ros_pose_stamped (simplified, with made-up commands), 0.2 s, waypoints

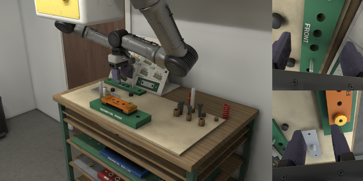R 228 39 182, 0 0 -100, -100 1 0, 44. L 418 211 70, 0 0 -100, 100 0 0, 82. Base. Camera -620 -875 635, 66 64 -39, 69 -73 -1
right_pose: {position: {x: 0.2283, y: 0.0386, z: 0.1818}, orientation: {x: -0.704, y: 0.710, z: 0.003, w: 0.000}}
right_gripper: {position: 0.0435}
left_pose: {position: {x: 0.4183, y: 0.2114, z: 0.0703}, orientation: {x: -0.709, y: -0.705, z: 0.001, w: 0.000}}
left_gripper: {position: 0.0821}
base: {forward: 0.0000, left: 0.0000, turn_left: 0.000}

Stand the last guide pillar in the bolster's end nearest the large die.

right_pose: {position: {x: 0.2656, y: -0.0183, z: 0.1778}, orientation: {x: -0.704, y: 0.710, z: 0.002, w: 0.000}}
left_pose: {position: {x: 0.4183, y: 0.2117, z: 0.0704}, orientation: {x: -0.709, y: -0.705, z: 0.001, w: 0.001}}
base: {forward: 0.0000, left: -0.0001, turn_left: 0.000}
